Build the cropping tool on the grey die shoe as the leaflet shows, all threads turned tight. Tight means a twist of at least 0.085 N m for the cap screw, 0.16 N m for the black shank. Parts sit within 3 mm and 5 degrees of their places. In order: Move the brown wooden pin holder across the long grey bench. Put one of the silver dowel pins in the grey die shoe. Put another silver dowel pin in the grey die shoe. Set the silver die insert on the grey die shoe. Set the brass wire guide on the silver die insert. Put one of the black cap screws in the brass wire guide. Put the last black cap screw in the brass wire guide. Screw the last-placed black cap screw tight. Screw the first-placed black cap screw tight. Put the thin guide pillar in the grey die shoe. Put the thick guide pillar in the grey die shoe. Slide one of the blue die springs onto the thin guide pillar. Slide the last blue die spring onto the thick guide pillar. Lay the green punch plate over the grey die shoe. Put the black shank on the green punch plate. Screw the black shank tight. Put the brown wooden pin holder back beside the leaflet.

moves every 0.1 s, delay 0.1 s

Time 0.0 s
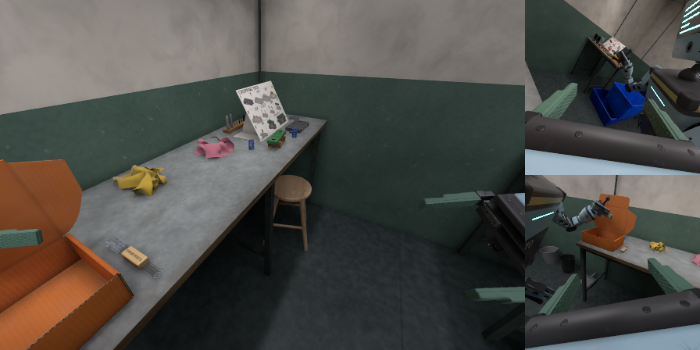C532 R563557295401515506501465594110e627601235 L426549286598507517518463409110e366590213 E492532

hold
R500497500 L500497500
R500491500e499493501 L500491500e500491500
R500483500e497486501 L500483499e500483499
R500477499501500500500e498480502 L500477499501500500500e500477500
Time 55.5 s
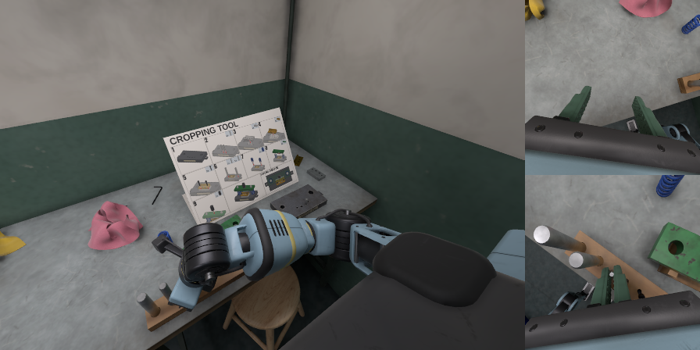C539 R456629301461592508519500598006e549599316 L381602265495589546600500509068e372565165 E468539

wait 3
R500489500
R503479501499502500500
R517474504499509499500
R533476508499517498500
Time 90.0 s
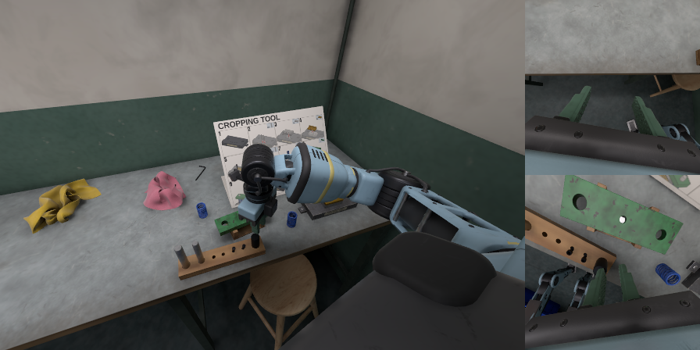C539 R497619336500600501548499588022e572578328 L381603265495589546600501509068e372566165 E468539

R467510481499489500500e469495502
R483516490499495500500e486500500
R495512496500498501500
R499505499
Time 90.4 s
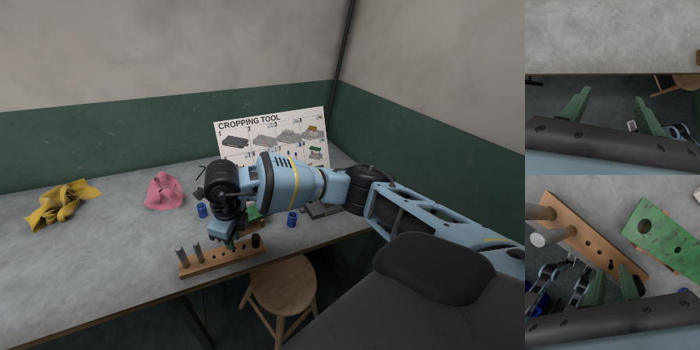C539 R481624328501600499533500594022e557578329 L381603265495589546600500509068e372566165 E468539

hold
hold
R502506500
R503511500499501500500
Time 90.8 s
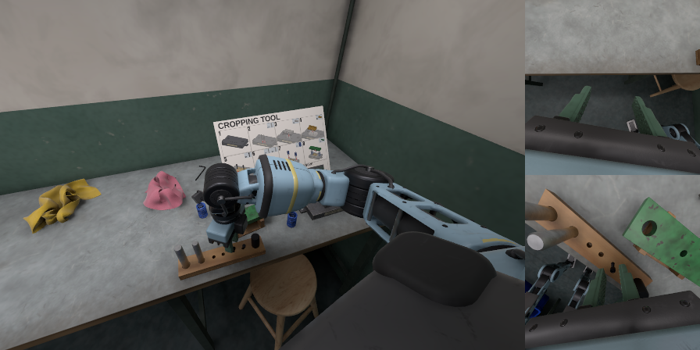C539 R481625328500600500532500595022e557578329 L381603265495589546600500509068e372566165 E468539

R502511500
R500507500
hold
hold
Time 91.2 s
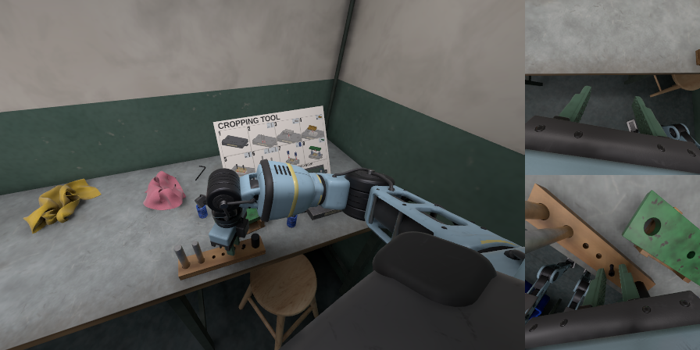C539 R482629328500600499533501594022e558579328 L381603265495589546600500509068e372566165 E468539

R500500500500500500478
hold
hold
hold
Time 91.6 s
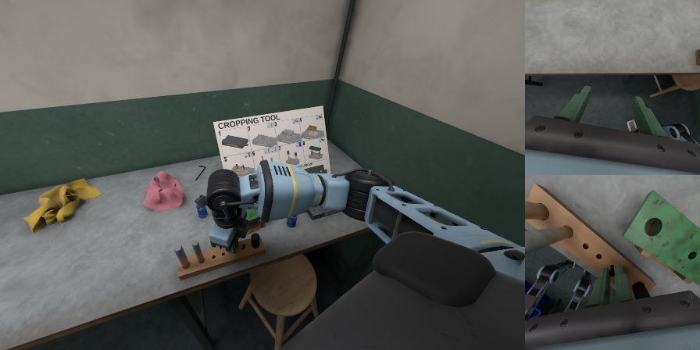C539 R482629328500600499533501594009e558579329 L381603265495589546600500509068e372566165 E468539

hold
hold
R500488500
R502475501
R508462505500502500500
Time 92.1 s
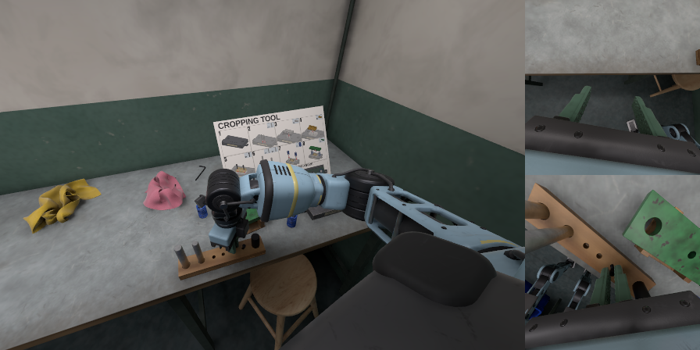C539 R482627328500600499533501594008e558579329 L381603265495589546600500509068e372566165 E468539

R518457509500505500500e515473509
R533467518500510500500e532471508
R546483525500514499500e545480502
R553495528500516499500
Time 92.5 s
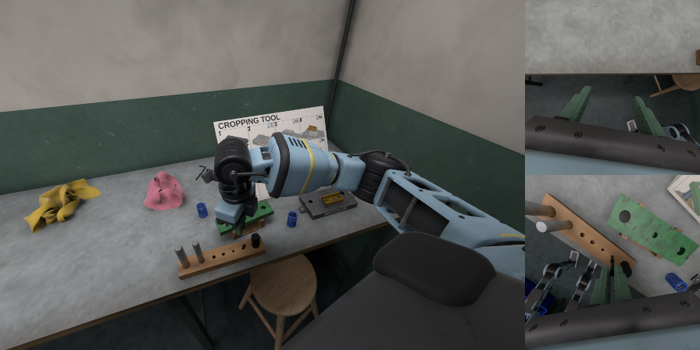C539 R493610333500600500543500590008e571567332 L381603265495588546600500509068e372565165 E468539

R554499530500517500500
R553502529500517500500
R553502529500516499500
R554501529500516499500
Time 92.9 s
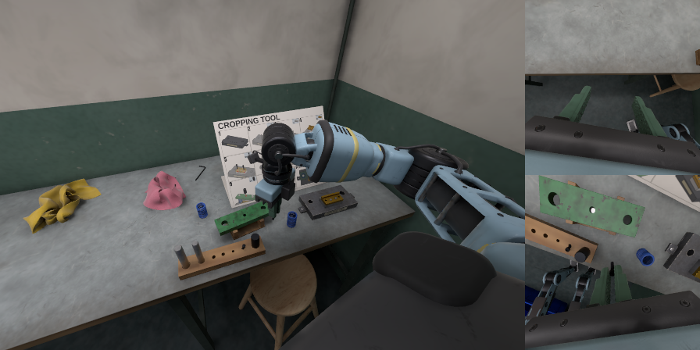C539 R513610344500600499562501578008e588565328 L381603265495588546600500509068e372566165 E468539

R553502529500516500500
R553502529500516500500
R553502529500516499500
R553501529500517499500
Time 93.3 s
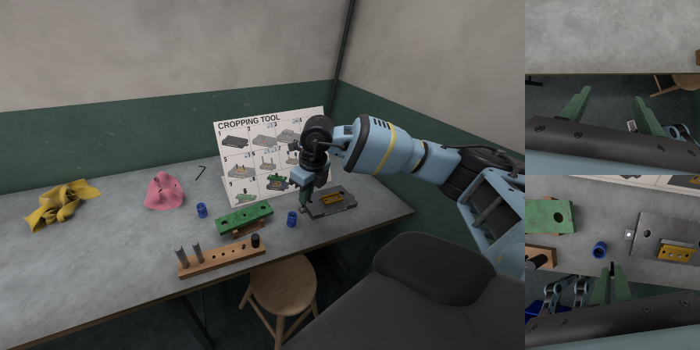C539 R537611356500600499579501561008e604561320 L381603265495588546600500509068e372566165 E468539

R553502529500517499500
R552502528500516500500
R547504526501514500500
R533511518501510499500
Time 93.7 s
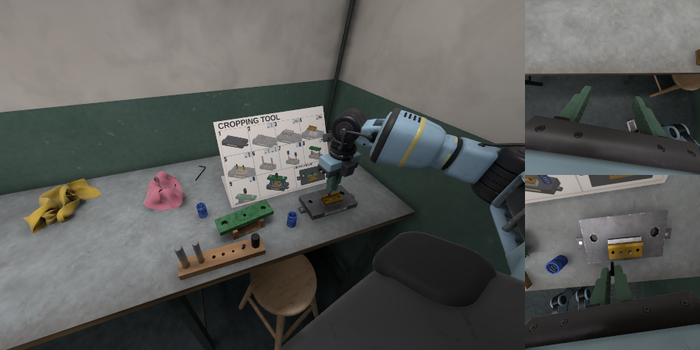C539 R563611369500600499593501537008e615557312 L381603265495589546600500509068e372566165 E468539

R517517509500505499500
R505513503
R500504501
hold
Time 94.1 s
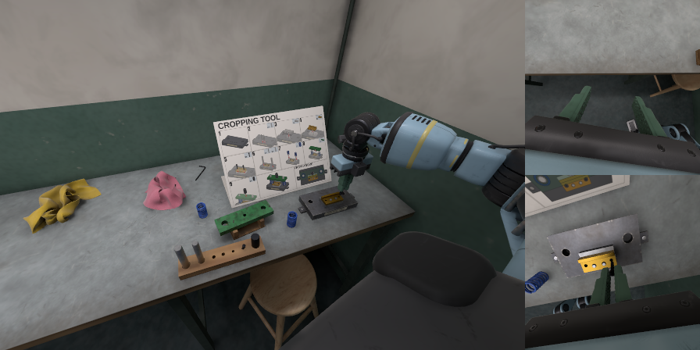C539 R570616372501600499595500530008e616557312 L381603265495589546600500509068e372566165 E468539

hold
R500501500
R500504500
R500506500500500501500
R500506500
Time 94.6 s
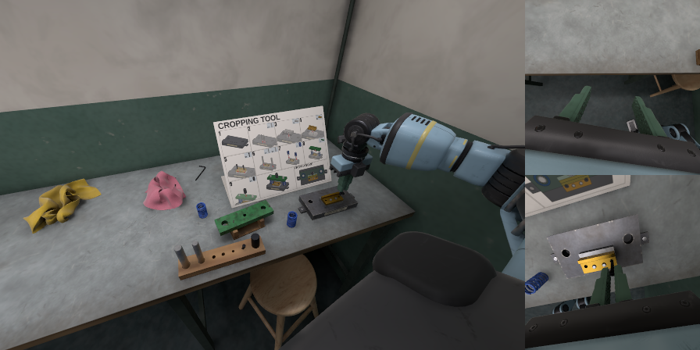C539 R570617372501600499595500530008e616557312 L381603265495589546600500509068e372566165 E468539

R500505500
R499505500
R500506500
R500506500
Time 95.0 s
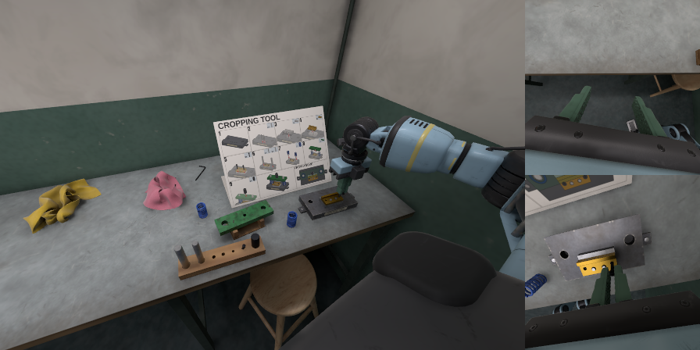C539 R570619372500600499595500530008e616558312 L381603265495589546600500509068e372566165 E468539

R500506500
R500506500
R500506500
R500505500
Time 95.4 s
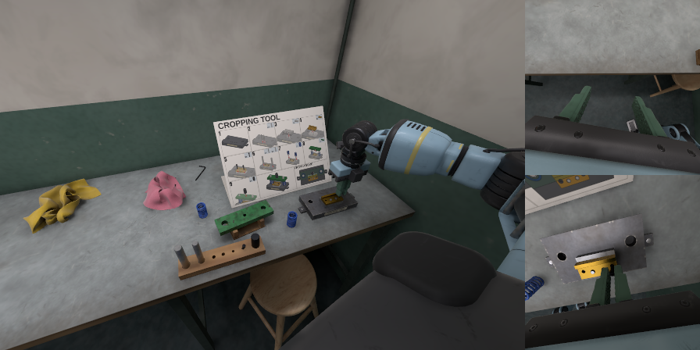C539 R570622373500600499595500530008e615559312 L381603265495589546600500509068e372566165 E468539

R500505500
R500506500
R500505500
hold
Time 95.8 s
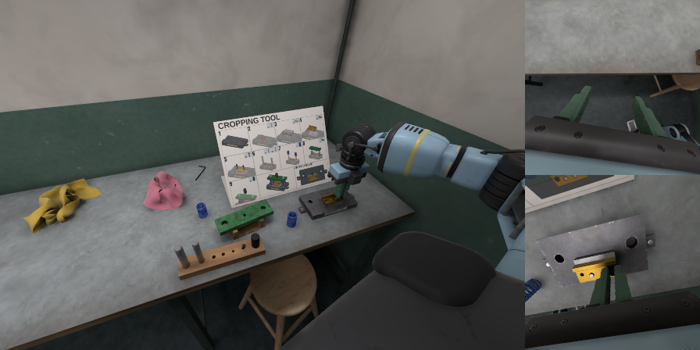C539 R570625373500600499595500530008e615560312 L381603265495589546600500509068e372566165 E468539

hold
R499502499500500500510
R499502499500500500508
hold
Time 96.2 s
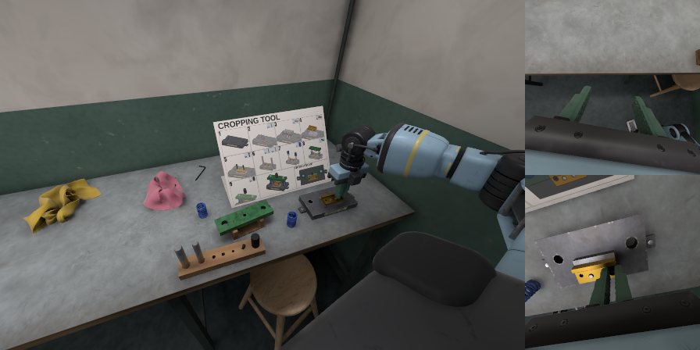C539 R570625373500600500595500530016e615560312 L381603265495589546600500509068e372566165 E468539

hold
R500501500
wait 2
R498490499
R494480497500498500506
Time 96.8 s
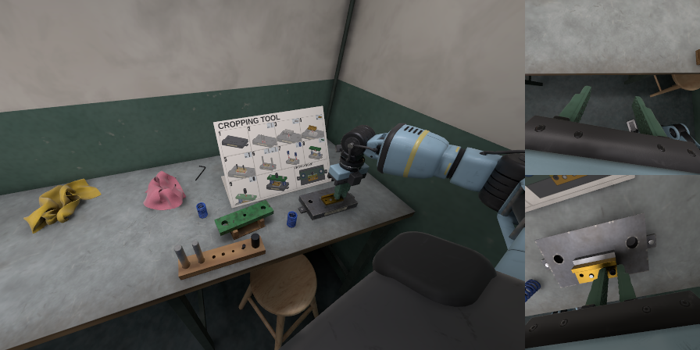C539 R570625373500600500595500530016e615560312 L381603265495589546600500509068e372566165 E468539

R479479488501493500500
R462485479500487500500
R452492473500484500500
R449496472500483500500e482506513
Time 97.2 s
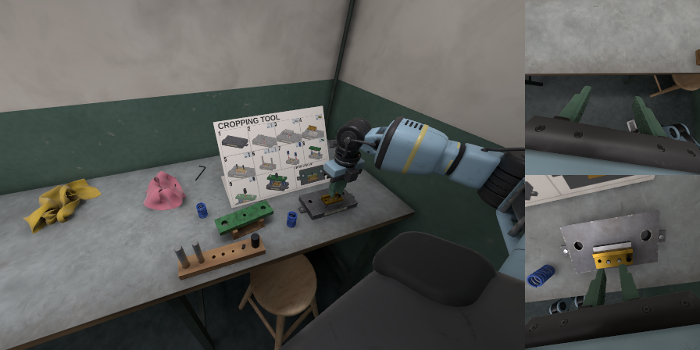C539 R561618368500600500592500540022e614559313 L381603265495589546600500509068e372566165 E468539

R448498471500483500500e478507515
R448497471500483500500
R448498470500483500500
R448498471500483500500
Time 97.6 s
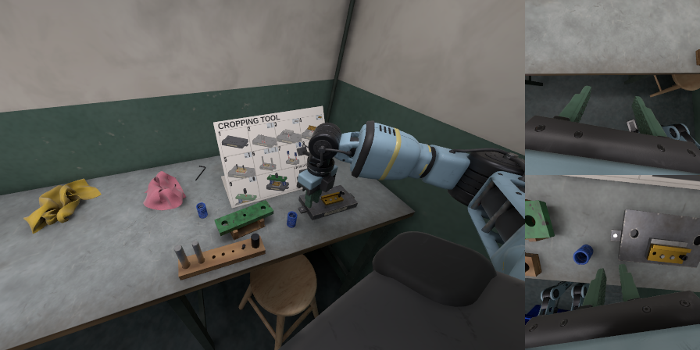C539 R538616356500600500578500562022e605563319 L381603265495589546600500509068e372566165 E468539

R448498471499483500500
R448498471499483501500
R448498471500483501500
R449498471500483500500e454506512
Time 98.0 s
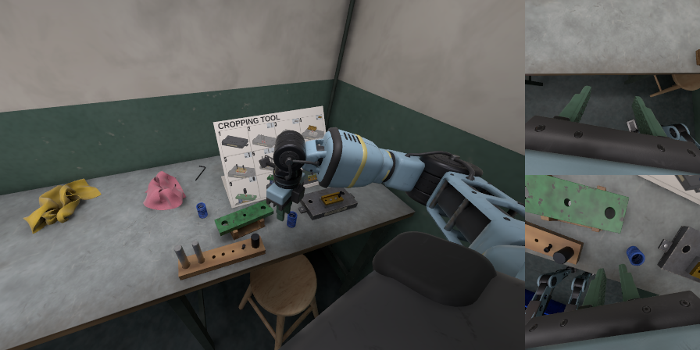C539 R515615344500600500560500580022e589568326 L381603265495589546600500509068e372566165 E468539

R450499471500483500500
R454501474500485500500
R468509482500490501500
R484515491500494501500
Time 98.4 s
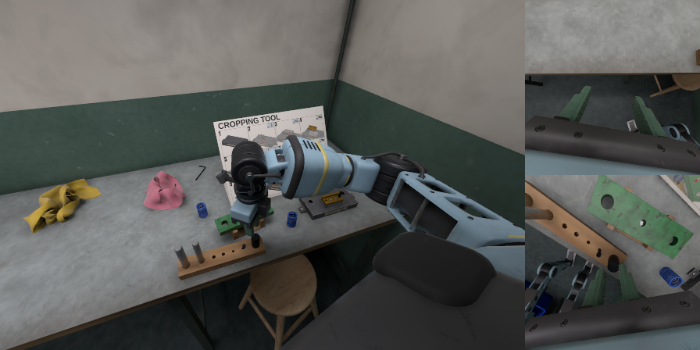C539 R493615332501600500538500593022e568571331 L381603265495589546600500509068e372566165 E468539

R496512497
hold
R500500500
hold
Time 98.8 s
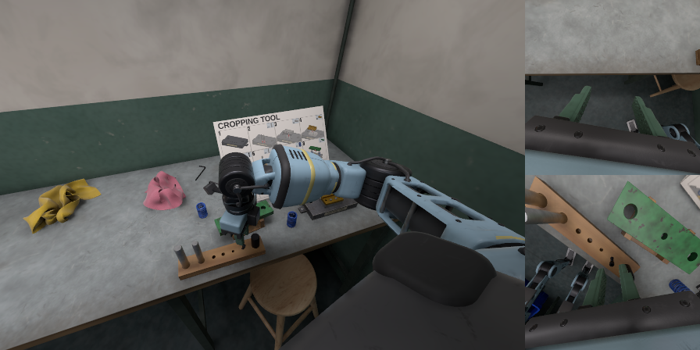C539 R489619330500600500533500594022e565573331 L381603265495589546600500509068e372566165 E468539

R500501500
R500508500
R500515500
R499519500
R499518500
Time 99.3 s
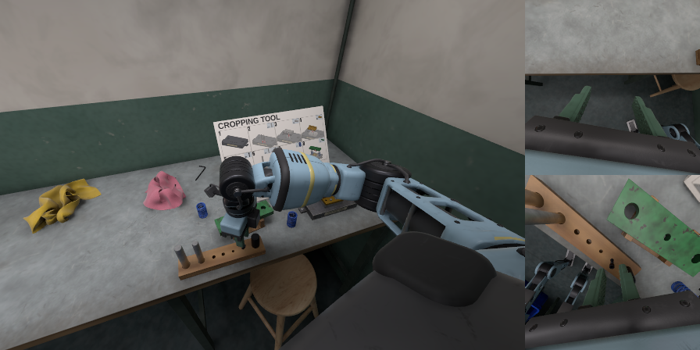C539 R489624330500600500533500594022e565576330 L381603265495589546600500509068e372566165 E468539

R500513500
R500508500
hold
hold
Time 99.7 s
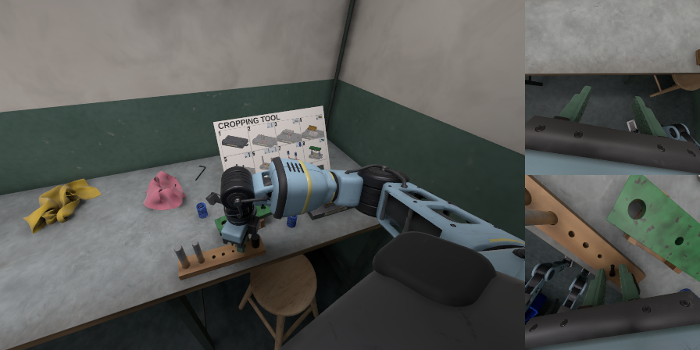C539 R489629330500600500533500594022e565577329 L381603265495589546600500509068e372566165 E468539

R500500500499500500478
hold
hold
hold
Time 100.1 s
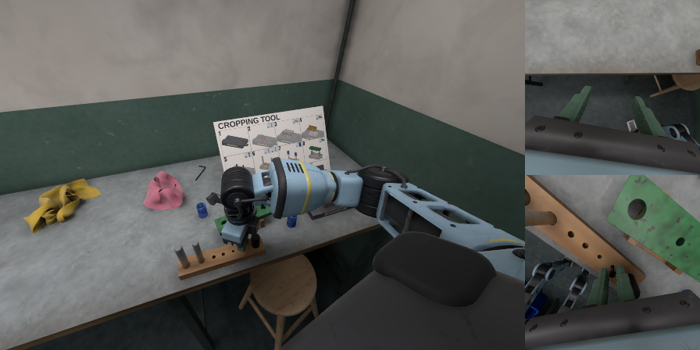C539 R489629330500600499533501594009e565577329 L381603265495589546600500509068e372566165 E468539

hold
hold
R500489500
R501477501
R507464504501502499500
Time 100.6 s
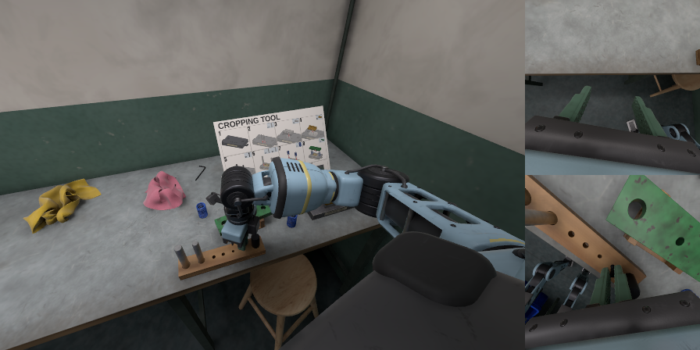C539 R489626330500600499533501594008e565575330 L381603265495589546600500509068e372566165 E468539

R514458508500506499500
R528466516500511500500
R541480524500516500500
R548493529500519500500
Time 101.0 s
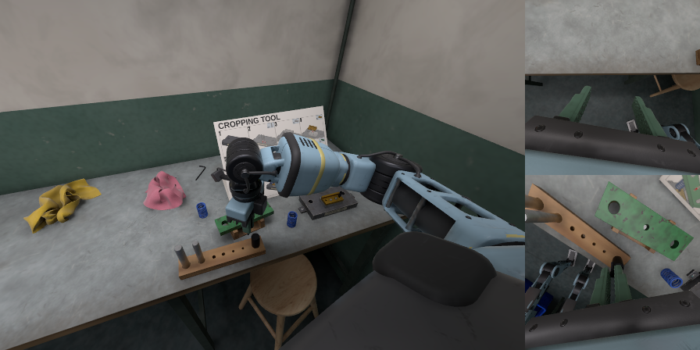C539 R495611333500600500541500591008e571570331 L381603265495588546600500509068e372566165 E468539

R550499530499519499500
R550502530500519499500
R549502530500519500500e541488487
R549502530500520500500
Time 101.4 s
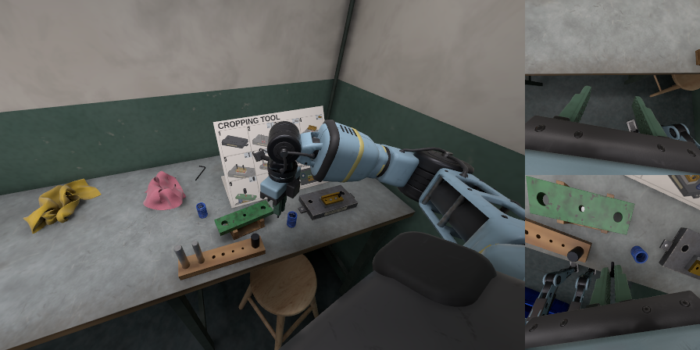C539 R517610345500600499565500576008e590566327 L381603265495588546600500509068e372566165 E468539

R549501529500520499500
R549502529500519499500
R550502530500519500500
R547503528501518500500
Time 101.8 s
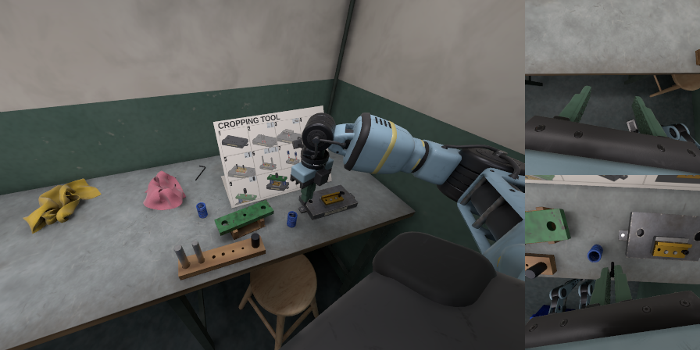C539 R541610359500600499587500550008e607560318 L381602265495588546600500509068e372565165 E468539

R543505526501517499500
R529511517500511499500
R514515509500506500500
R505511503
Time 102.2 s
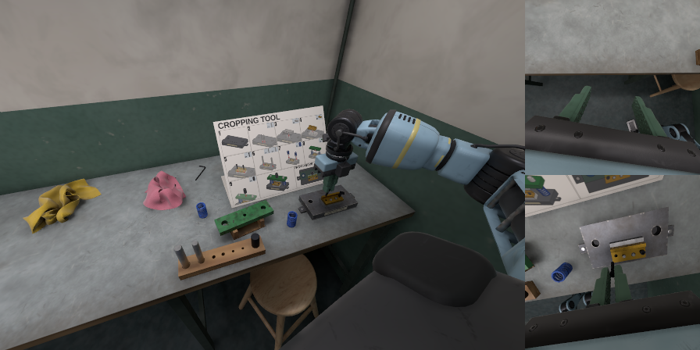C539 R557614368500600499595500531008e612559315 L381602265495589546600500509068e372565165 E468539

hold
hold
R499500500
hold
